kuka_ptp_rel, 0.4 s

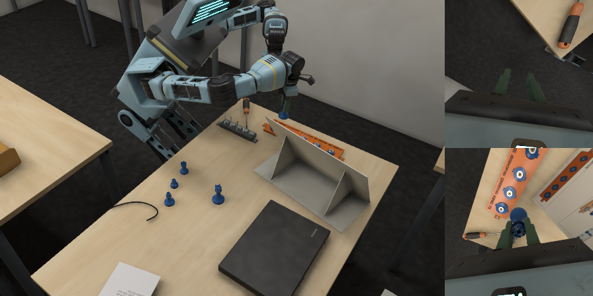R joints 141 16 -97 77 -74 93 30, 573 -68 923, -1 -1 -100, 51 -86 1, 24. L joints 131 54 -88 124 -83 94 -4, 433 228 863, 0 0 -100, -96 -27 0, 34. Torso joints 288. Base. Camera 815 -1345 1898, -27 67 -69, 93 38 0

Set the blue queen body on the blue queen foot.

R: PTP_REL {A1 -6.72, A2 -6.71, A3 -2.16, A4 -8.12, A5 -4.14, A6 -4.94, A7 -3.82}
R: GRIP(0.4)
